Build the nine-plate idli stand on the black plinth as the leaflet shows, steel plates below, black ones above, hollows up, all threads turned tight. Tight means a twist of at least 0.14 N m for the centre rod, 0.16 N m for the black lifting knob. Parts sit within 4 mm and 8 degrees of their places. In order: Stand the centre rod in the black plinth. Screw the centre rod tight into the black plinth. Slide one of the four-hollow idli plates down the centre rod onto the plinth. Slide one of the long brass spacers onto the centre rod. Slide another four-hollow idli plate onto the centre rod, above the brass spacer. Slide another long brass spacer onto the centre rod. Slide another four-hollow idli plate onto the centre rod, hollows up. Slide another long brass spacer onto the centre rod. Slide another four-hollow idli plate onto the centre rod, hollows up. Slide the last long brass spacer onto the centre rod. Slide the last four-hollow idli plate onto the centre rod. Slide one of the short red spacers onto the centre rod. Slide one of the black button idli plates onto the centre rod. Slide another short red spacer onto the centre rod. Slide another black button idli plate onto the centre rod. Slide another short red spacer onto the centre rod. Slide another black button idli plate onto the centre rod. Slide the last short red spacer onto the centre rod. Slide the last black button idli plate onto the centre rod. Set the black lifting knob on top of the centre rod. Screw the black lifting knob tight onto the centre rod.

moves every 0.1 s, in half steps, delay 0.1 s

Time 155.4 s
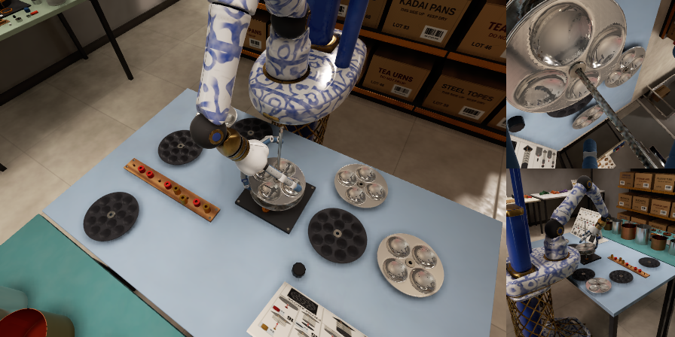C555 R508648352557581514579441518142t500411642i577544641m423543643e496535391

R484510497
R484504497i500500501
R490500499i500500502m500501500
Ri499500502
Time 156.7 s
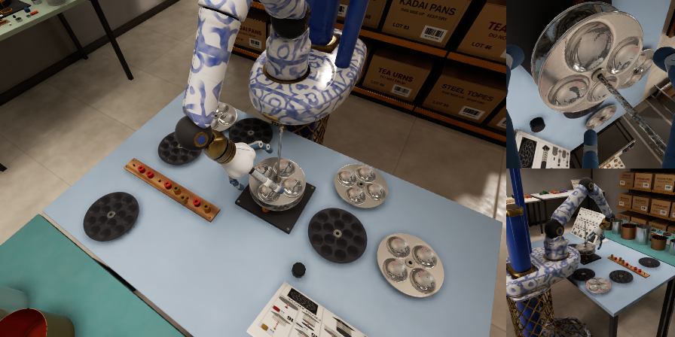C555 R498647351554583513582444511132t500423647i563537647m437536647e494537391

R429480503517538525500t500507500i490494500m510494500
R425486503517540525500t500510500i490494500m510494500
R422494505515540524500t500511500i490494500m510494500
R423498507514540526500t500510500i490494500m510494500
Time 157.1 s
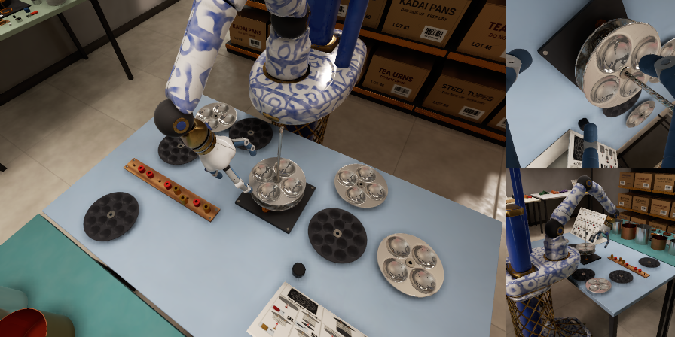C555 R481643351541591509589461477104t500433647i549529647m451528647e496534392

R423502507512542525500t500509500i490494500m510494500
R426506506510544525500t500509500i490494500m510494500
R425510508509544524500t500509500i490494500m510494500
R425512508506544525500t500510500i490494500m511494500e504512489
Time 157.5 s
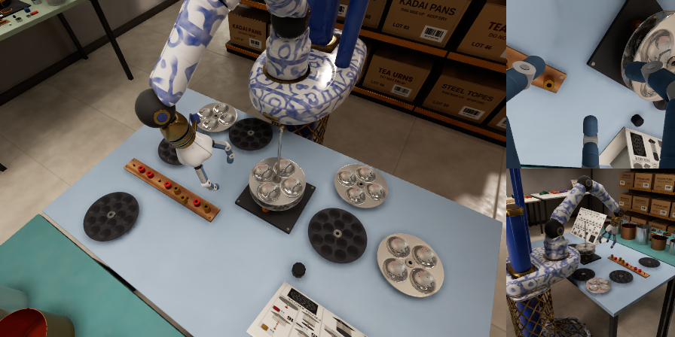C555 R464644352527596506582480447078t500445647i537522647m463521647e495535391

R425516508504544525500t500509500i490494500m510494500e503514486
R430520507502544524500t500512500i495497500m505498500e499516485
R429528509500544523500t500512500i495498500m504498500e495520483
R432534508499544521500t500512500
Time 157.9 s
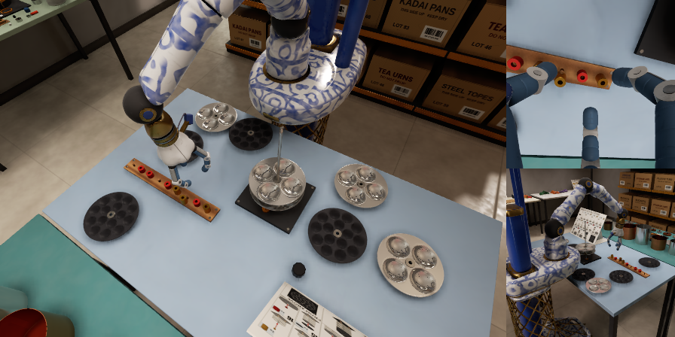C555 R449647354514599503565493425056t500456647i528516647m472516647e495538389

R439542506500538519500t500502499i497498499m503498499
R447548507499528515500t500504499i493495498m507496498
R462554506499516510500t500505500i500499500m500499500
R473554503498508506500t500504500i498499500m502499500
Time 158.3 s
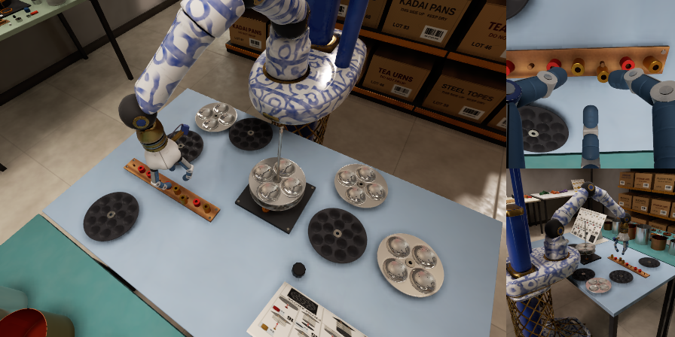C555 R435658355501600501541500409041t500466646i523513646m477513646e491547384

R487542502t500501500i503502501m497502501
R496528501t500501500
R500512500
hold
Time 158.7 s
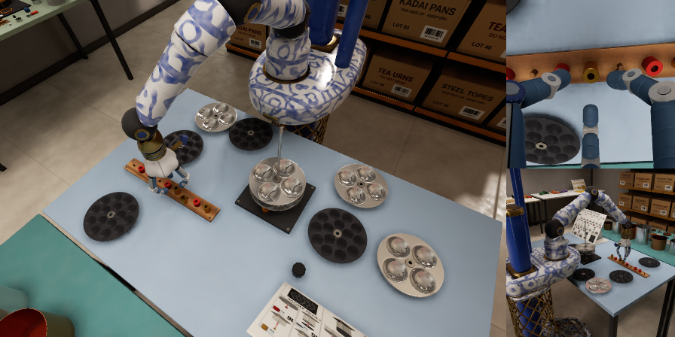C555 R432665356500600500539500408042t500469646i524514646m476514646e488551383

Rt500501500
hold
R502500501t500502500i498499500m502499500
R501506503t500505500i496498500m504498500
R501514503
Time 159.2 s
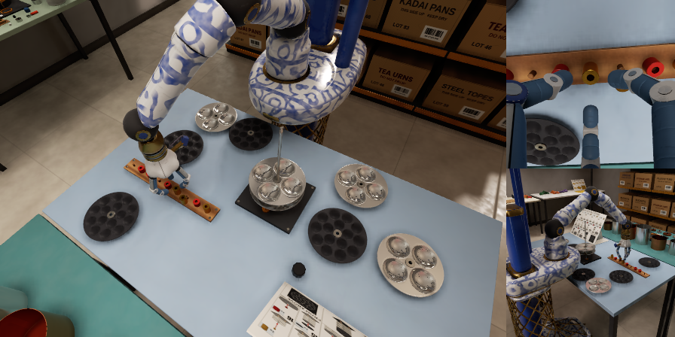C555 R432666356500600500539500408040t500471646i524514646m476514646e488551383

R501522503t500505500i496498500m504498500
R501528503t500505500i496498500m504497500
R501528504t500504500i496498500m504497500
R499524502t500504500i496498500m504497500
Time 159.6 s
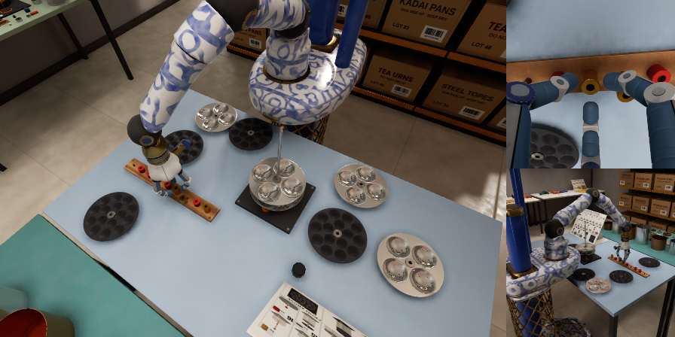C555 R432671356500600500539500408029t500478646i520511647m480511647e487553382

R500514500t500504500i496497500m504498500e500512494
R500506500t500504500i496497500m504498500e502508494
Rt500504500i496497500m504498500
Rt500505500i496498500m505498500
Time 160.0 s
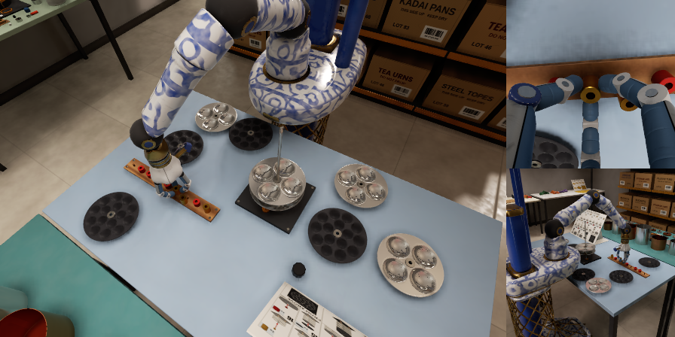C555 R432674356500600500540500408018t500483647i515508647m485509647e486555381

R500496500t500501500i498499499m502499499
R500490500t500503498i494497497m506497497
R502476501t500506496i490494494m510494494
R504458501t500508496i488494494m511493494
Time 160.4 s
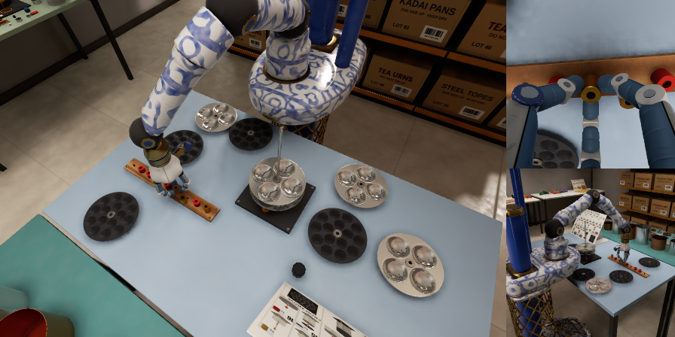C555 R432672356500600500539500408016t500484646i514508647m486508647e487555381

R513436500500496500500i489494494
R522418497500490500500m510495495
R535406495501480498500
R548402496501472498500e553434531
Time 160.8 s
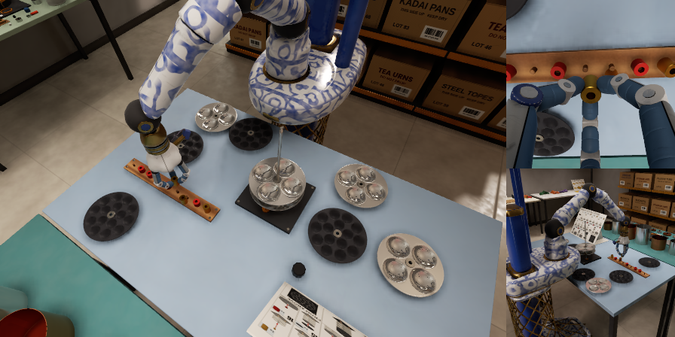C555 R436658356499600499544500410015t500484646i514508646m486507646e491546385

R556404496500466500500
R565406495503462499500
R570410495503460499500
R572412495503460499500
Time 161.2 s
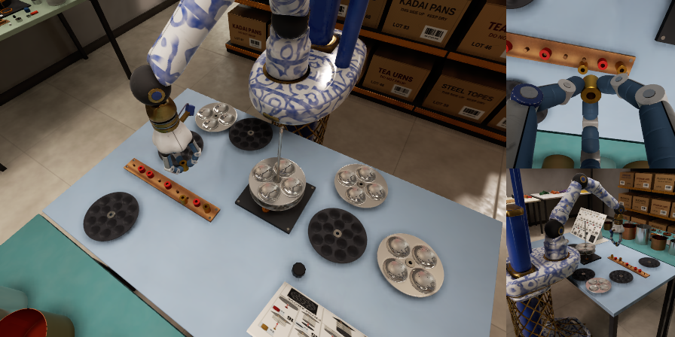C555 R450635355499600499568500427015t500484646i514508646m486507646e505528396

R576414495501462498500
R579418493501462498500
R580422494503462499500
R583424493503462499500
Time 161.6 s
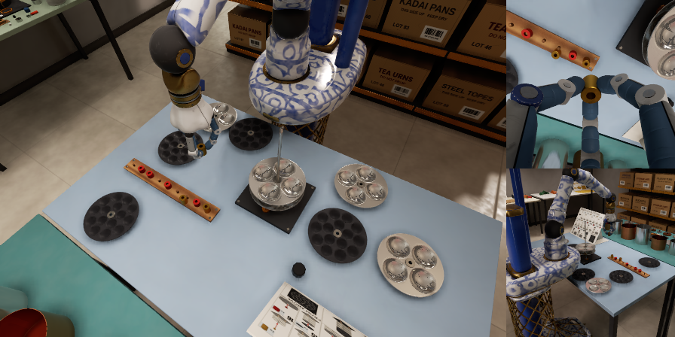C555 R467617354499600499586500448015t500484646i514508646m486507646e514517409

R585426494503460499500
R587428492501460498500
R592434492501462498500
R596440491503464499500
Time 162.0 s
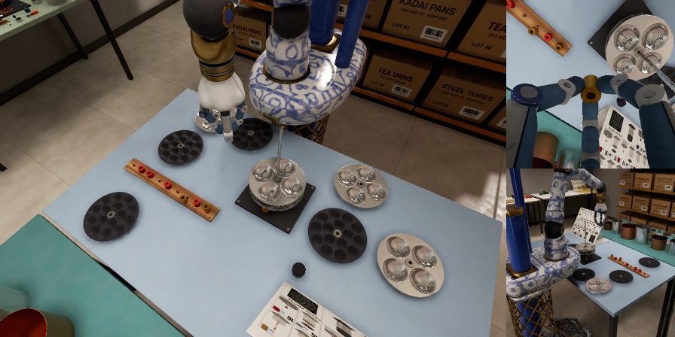C555 R483604353499600499596500471015t500484646i514508646m486507646e518513419

R600450493503468499500
R600462493501476498500
R589484493501486498500
R572504493
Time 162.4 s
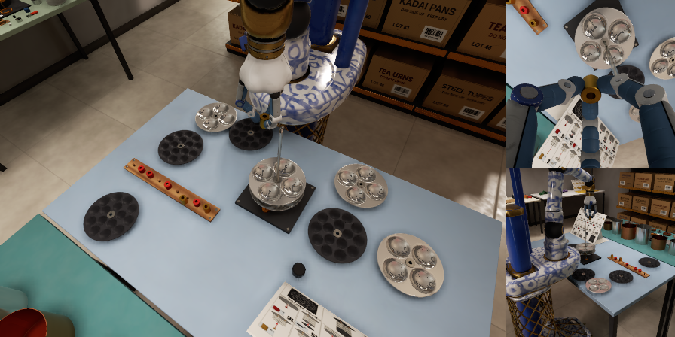C555 R504594351499600500600501491015t500484646i514508646m486507646e522510427

R546514497
R522514499
R506508500
hold
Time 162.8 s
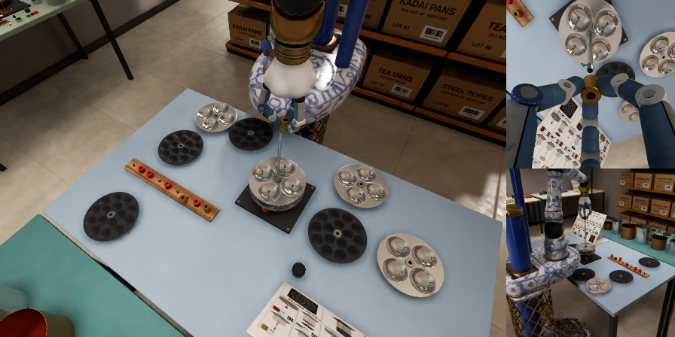C555 R512597351500600500600500493015t500484646i514508646m486507646e523510427

hold
hold
R497500501
R496502505
R495502509
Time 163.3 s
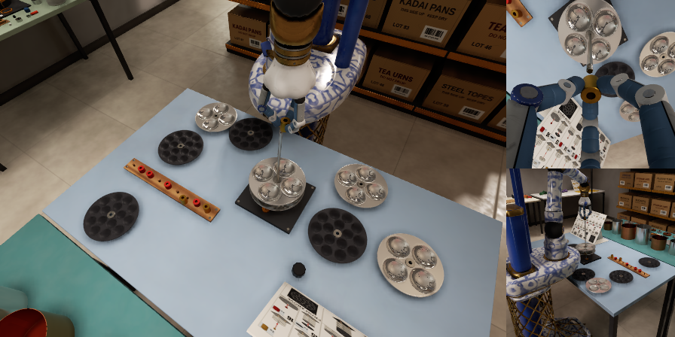C555 R512597351500600500600500493015t500484646i514508646m486507646e523510427

R494504511
R493504508
R494506506
R497508503
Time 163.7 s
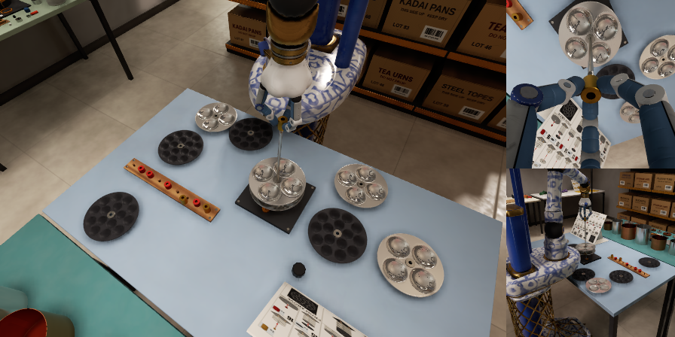C555 R510598353500600500600500493015t500484646i514508646m486507646e523509429

R499510502
R500508500
R500504500
Ri490493495m511496495
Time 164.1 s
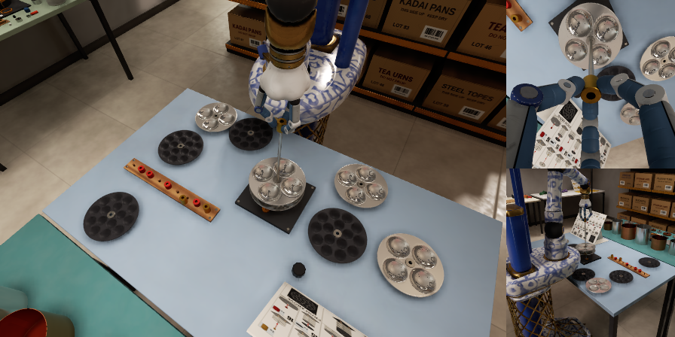C555 R510600353500600500600500493015t500484646i514508646m486507646e523510428

hold
hold
R500504500
R500512500i488494494m509495495
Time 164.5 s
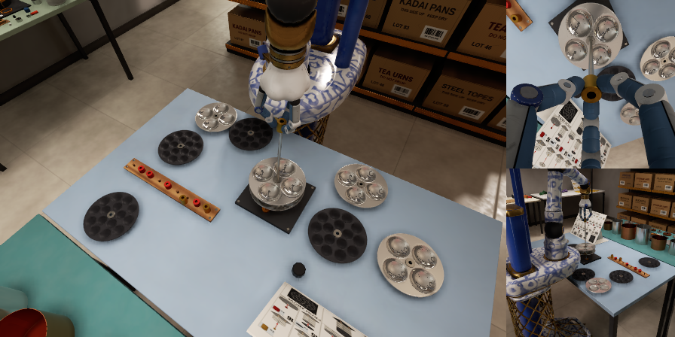C555 R510601353500600500600500493015t500484646i515507647m487508646e523510428

R500524500499500497500e508502490
R502536501498500493500
R499540502499498485500
R496540501498500474500
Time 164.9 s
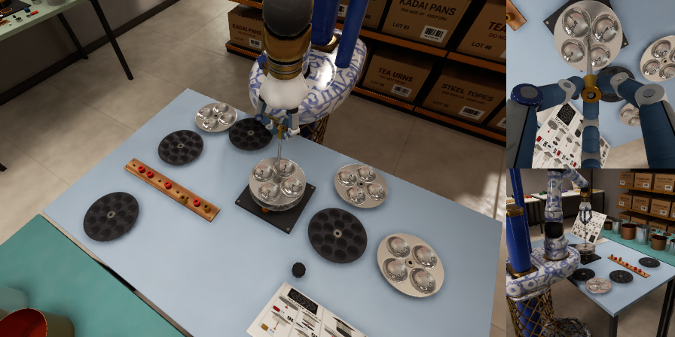C555 R510607353506600500600494493015t500484646i515507647m487508646e524510425

R496540501499500468500
R494540500497500465500
R493540502496500463500
R495542502496500463500
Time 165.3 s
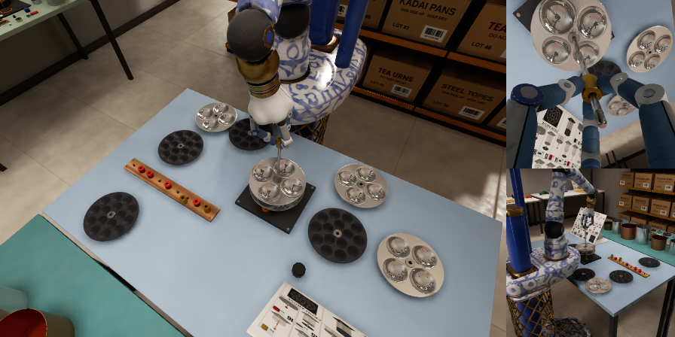C555 R510615353527596499596473493015t500485646i515507647m487508646e521512419

R496548501496502469500
R497560501497502478500
R499572502498500487500
R500582500500500494500e486536442
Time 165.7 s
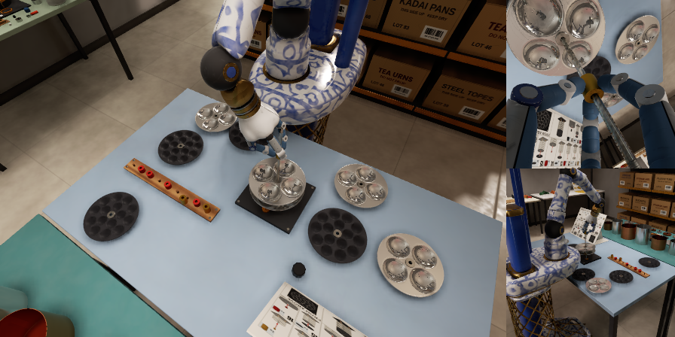C555 R509629353546589497589454494015t500485645i515508647m487508646e513519406

R500586500i487493492e490538444
R502582501e487538451
R501568503e486534461
R501552503
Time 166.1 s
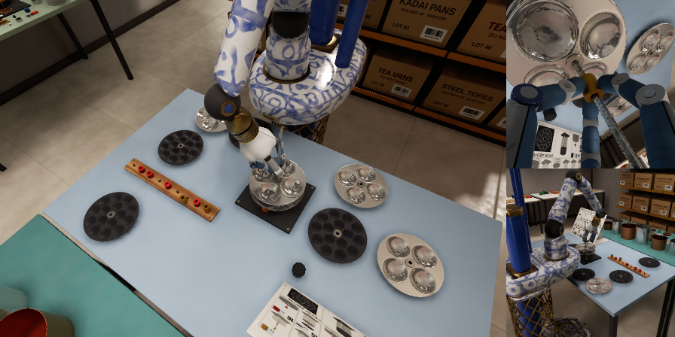C555 R509644353547588497588453494015t500485645i515508647m487508646e511525397

R502534501
R502520501
R502508501t501505498m510497495
hold
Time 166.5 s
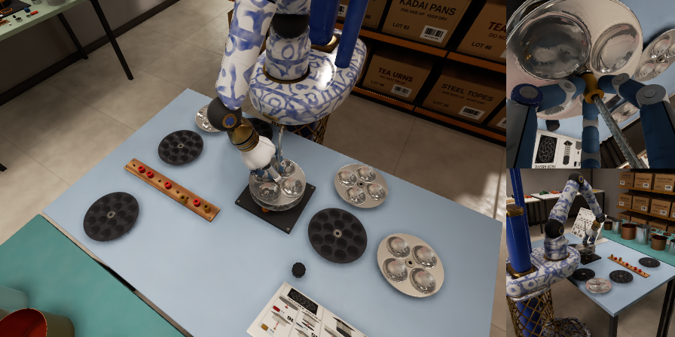C555 R509651353547588496588453494015t500486645i515509647m487508646e509530392

hold
Rt500503499i491495495m506497497
R500498500t500501500i498499499m502499499
R497490501t500499500i501500500m499500500
